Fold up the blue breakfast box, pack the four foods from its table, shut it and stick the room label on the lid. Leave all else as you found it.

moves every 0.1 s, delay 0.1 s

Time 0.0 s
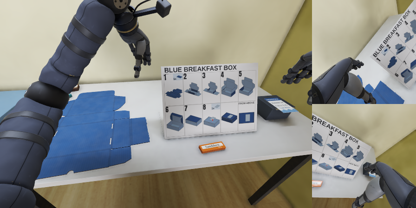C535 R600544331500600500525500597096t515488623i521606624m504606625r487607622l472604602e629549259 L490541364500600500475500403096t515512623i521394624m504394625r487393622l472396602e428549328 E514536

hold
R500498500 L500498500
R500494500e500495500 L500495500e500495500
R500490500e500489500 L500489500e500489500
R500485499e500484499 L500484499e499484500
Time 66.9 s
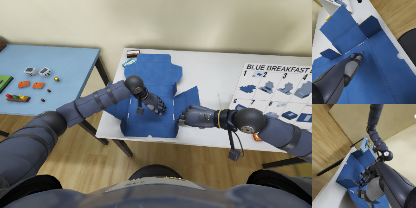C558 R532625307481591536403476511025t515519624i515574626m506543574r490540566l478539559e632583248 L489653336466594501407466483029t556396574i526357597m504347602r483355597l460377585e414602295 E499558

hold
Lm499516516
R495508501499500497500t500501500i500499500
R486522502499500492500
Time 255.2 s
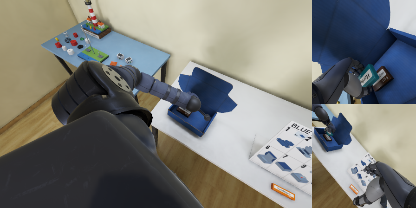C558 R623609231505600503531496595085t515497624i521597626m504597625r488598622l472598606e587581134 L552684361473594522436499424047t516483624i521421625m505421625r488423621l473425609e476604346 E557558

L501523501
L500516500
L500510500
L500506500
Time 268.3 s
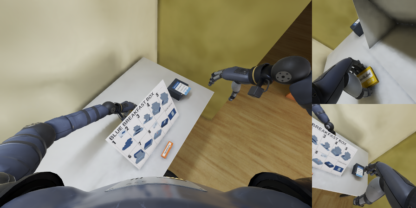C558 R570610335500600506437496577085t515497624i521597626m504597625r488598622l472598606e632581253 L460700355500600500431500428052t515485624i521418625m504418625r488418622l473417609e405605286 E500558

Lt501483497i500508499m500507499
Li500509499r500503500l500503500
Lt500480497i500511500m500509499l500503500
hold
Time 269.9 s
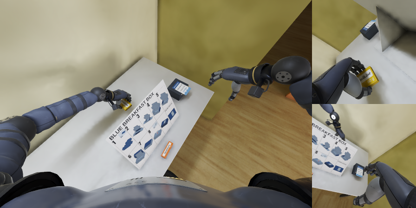C558 R570610335500600506437496577085t515497624i521597626m504597625r488598622l472598606e632581253 L452680363500600500431500428050t515484624i521420626m504420625r488420621l472423609e395596287 E500558

L499491501
L498479502
L496463502
L495449501500499500500e479475498
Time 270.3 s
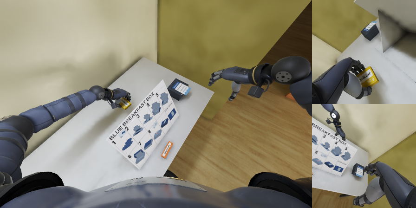C558 R570610335500600506437496577085t515497624i521597626m504597625r488598622l472598606e632581253 L451673363500600500431500428050t515484624i521420626m504420625r488420621l472423609e391592287 E500558

L492442494501498500500
L491441486501498500500
L490442479501497499500
L489443474501496499500
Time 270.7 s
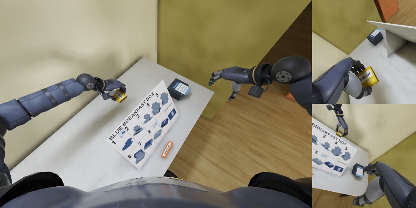C558 R570609335500600506437496577085t515497624i521597626m504597625r488598622l472598606e632581253 L448648359500600502433501426050t515484624i521420626m504420625r488420621l472423609e379580281 E500558

L488445471501495500500
L488446471501495500500
L489447472501496500500
L490451474500496500500
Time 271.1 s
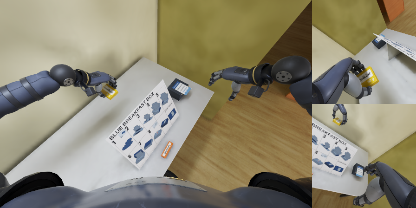C558 R570609335500600506437496577085t515497624i521597626m504597625r488598622l472598606e632581253 L442623347500600505439504421050t515484624i521420626m504420625r488420621l472423609e369567269 E500558

L492464481500497500500
L495478488500498499500
L498489495
hold
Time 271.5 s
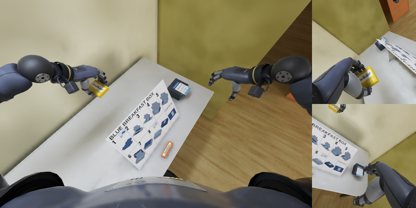C558 R570609335500600506437495577085t515497624i521597626m504597625r488598622l472598606e632581253 L439609340501600506442505419050t515484624i521420626m504420625r488420621l472423609e366561263 E500558

hold
L500500500
hold
B495500499
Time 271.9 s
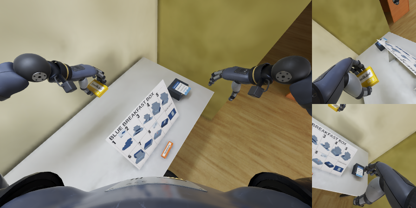C558 R570609335500600506437496577085t515497624i521597626m504597625r488598622l472598606e632581253 L439609340501600505442505419050t515484624i521420626m504420625r488420621l472423609e366561263 E500558

B486500497
B477500494
B468500491
B460500489
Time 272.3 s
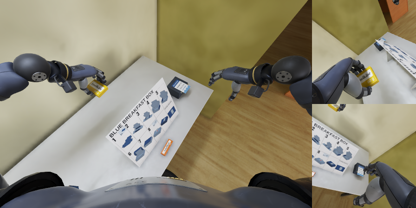C558 R570610335500600505437496577085t515497624i521597626m504597625r488598622l472598606e632581249 L439609339501600505442504419050t515484624i521420626m504420625r488420621l472423609e366561260 E500558

B452501488
Lt498480496m501508498r500502500 B446501486
B441501486
B437501486
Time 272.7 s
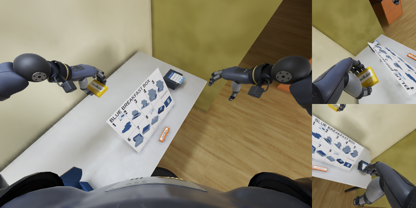C558 R569610335500600506437496577085t515497624i521597626m504597625r488598622l472598606e632581248 L439609340501600505442505419050t514485624i521420626m504420625r488420622l472423609e366561260 E500558

B434501485
B432501484
Lt501480496 B433501484
B434501484
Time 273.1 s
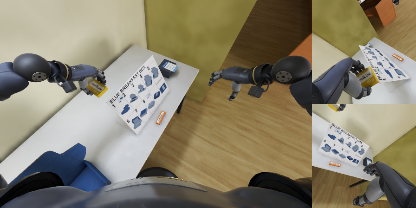C558 R570609335500600506437495577085t515497624i521597626m504597625r488598622l472598606e632581249 L439609340501600505442505419050t514485624i521420626m504420625r488419622l472423609e366561260 E500558

B437501485
B441501486
B447501488
B454501490
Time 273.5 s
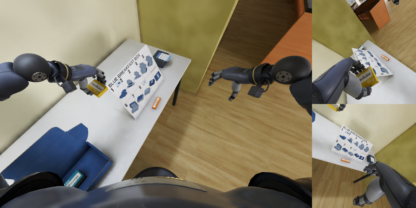C558 R569609336500600506437495577085t515497624i521597626m504597625r488598622l472598606e632581250 L439609340501600506442505419050t514485624i521420626m504420625r488419622l472423609e366561262 E500558

L500501502 B461500492
B469500494
B478500494
Lt502480497 B488500496
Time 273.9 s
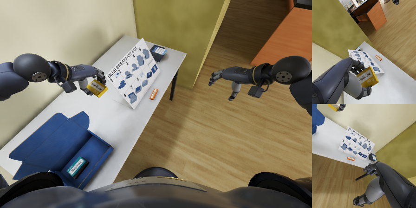C558 R570609336500600506437495577085t515497624i521597626m504597625r488598622l472598606e632581253 L439609340501600506442505419050t514485624i521420626m504420625r488419622l472423609e366561263 E500558

B496500501
B500500507
B501500516
B500500527
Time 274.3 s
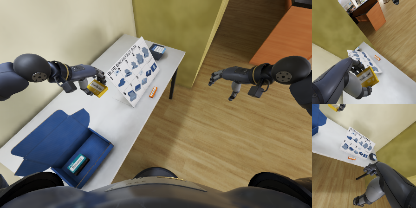C558 R569610335500600506437495577085t515497624i521597626m504597625r488598622l472598606e631581254 L439609340501600505442505419050t515485624i521420626m504420625r488420622l472423609e365561262 E500558

L498499498 B500500536
R498499498 B500500544
B500500552
B500500559
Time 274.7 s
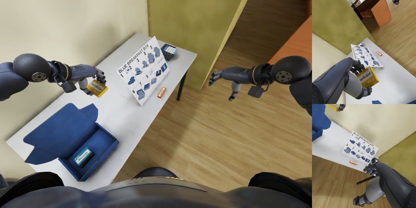C558 R569609336500600506437495577085t515497624i521597626m504597625r488598622l472598606e632581253 L439609340501600505442505419050t515485624i521420626m504420625r488420622l472423609e366561263 E500558

R499500501 L499500500 B500500565
B500500570
R499499499 B500500574
B500500576
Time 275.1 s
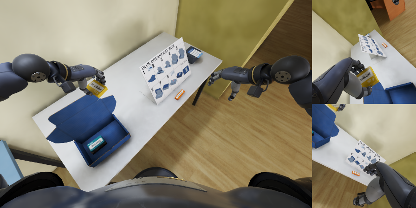C558 R569610335500600506437496577085t515497624i521597626m504597625r488598622l472598606e630582257 L439609339501600505442505419050t515485624i521420626m504420625r488420622l472423609e365561258 E500558

B500500578
B500500579
B500500579
B500500577
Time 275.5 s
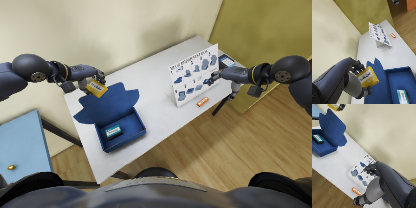C558 R569609336500600506437496577085t515497624i521597626m504597625r488598622l472598606e631582257 L439609340501600505442505419050t515485624i521420626m504420625r488420622l472423609e365561258 E500558

B500500574
B500500570
B500500565
B500500558
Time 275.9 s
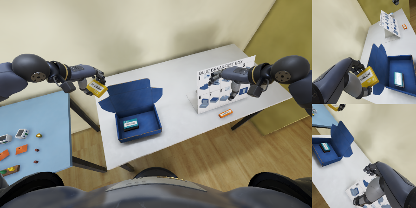C558 R569609336500600506437496577085t515497624i521597626m504597625r488598622l472598606e631582257 L439609340501600505442505419050t515485624i521420626m504420625r488420622l472423609e365561259 E500558

B500500551
L501500500 B500500543
R501500499 B500500535
L501500500 B500500525
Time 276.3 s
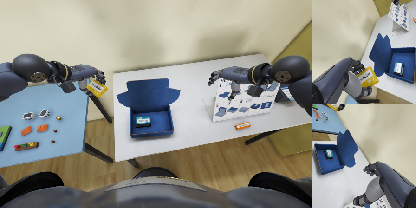C558 R569609336500600506437496577085t515497624i521597626m504597625r488598622l472598606e631581255 L439609340501600505442505419050t515485624i521420626m504420625r488420622l472423609e366561261 E500558

L502499500 B500500516
R502500500
hold
hold
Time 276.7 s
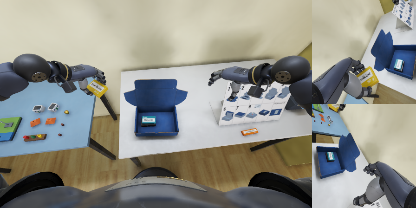C558 R569609335500600506437496577085t515497624i521597626m504597625r488598622l472598606e632581253 L439609340501600505442505419050t515485624i521420626m504420625r488420622l472423609e366561263 E500558

hold
L500500500
hold
hold
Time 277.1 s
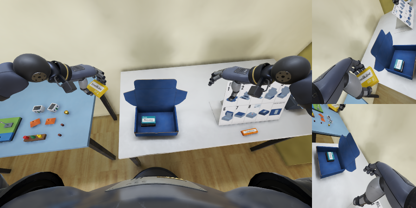C558 R569609335500600506437496577085t515497624i521597626m504597625r488598622l472598606e632581253 L439609340501600505442505419050t515485624i521420626m504420625r488420622l472423609e366561263 E500558

hold
R500502500 L500501500
R500507500e500507500 L500507500e500507500
R500514500e500515500 L500515500e500516500
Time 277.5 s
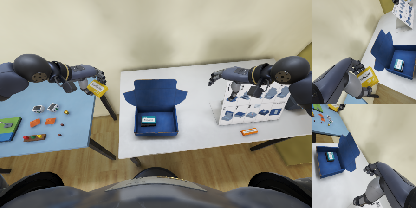C558 R569610336500600506437495577085t515497624i521597626m504597625r488598622l472598606e632581253 L439610340501600505442505419050t515485624i521420626m504420625r488420622l472423609e366561263 E500558

R500521500e500520499 L500521500e500520500
R500525500e500521498 L500524500e500520500
R500524500e500521499 L500523500e500520500
R500521500e500520500 L500520500e500520500
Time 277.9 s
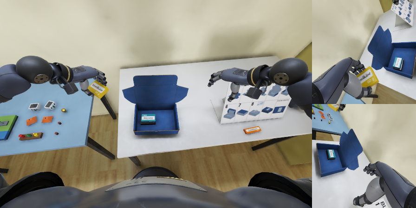C558 R570611336500600506437496577085t515497624i521597626m504597625r488598622l472598606e632581252 L439611340501600505442505419050t515485624i521420626m504420625r488420622l472423609e366561263 E500558

R500518499e500519500 L500518499e500519500
R500518499e500519500 L500518499e500519500
R500519500e500520500 L500519500e500520500
R500516500e500519501 L500516500e500519500
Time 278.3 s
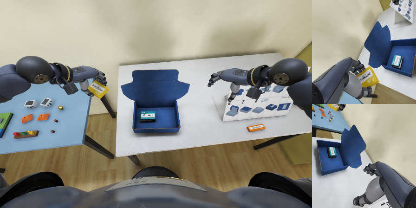C558 R570611335500600506437496577085t515497624i521597626m504597625r488598622l472598606e632582253 L439611340501600505442505419050t515485624i521420626m504420625r488420622l472423609e366562263 E500558

R500508500e501514502 L500508500e500514500
hold
Lt500480496i499510498r501502500
hold
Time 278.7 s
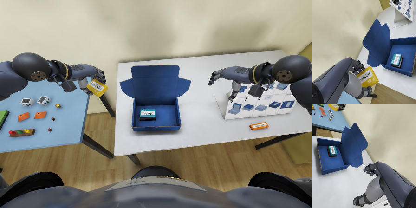C558 R570609335500600506437495577085t515497624i521597626m504597625r488598622l472598606e632581253 L439608340501600505442505419050t515485624i521420625m504420625r488420622l472423609e366561263 E500558

hold
R501502500m500499500l500501499 L501502500
R507505499500501500500i500499500r500499500l500499500 L508504500500498500500
R515509498500503500500t500502500i500497500m500498500r500497500l500500501 L517508499500496500500
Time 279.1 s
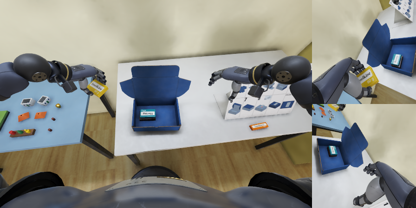C558 R572611335500600506438496578084t515497624i521596626m504596625r488597622l472597606e633580252 L442610340501600505444505418050t515485624i520420625m504420625r488420622l472423609e367562264 E500558

R528518495499505500500t500508501m500498500l500498501 L530515499499493500500
R540525493499507500500t500503500i500498500m500497500l500496502 L542521499499490500500
R545528493499508501500t500507500i500497500r500497500e511470471 L548523499499489500500
R544528494499508501500t500499499i500499500r500499500l500498501e503493472 L549523498500489500500
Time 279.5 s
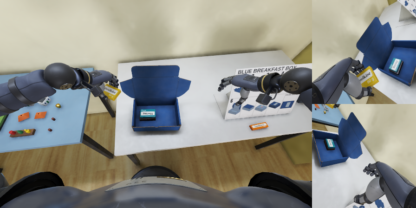C558 R586620333500600505445496584075t515503625i521593626m504593625r488594622l472593608e637570241 L457618339500600504455503411050t515485624i520420625m504420625r488420622l472423609e375574277 E500558

R545529494499509500500t500503500i500498500m500498500r500496500e495516474 L549524498500489500500
R547530492499509500500t500516500i500491501m500494500r500495500l500497501 L550525499499489500500
R548530491499509499500t500503500i500496500m500495500 L552526498499488500500
R548531492499509499500t500503500m500498500r500495500l500497501 L552526498499488500500
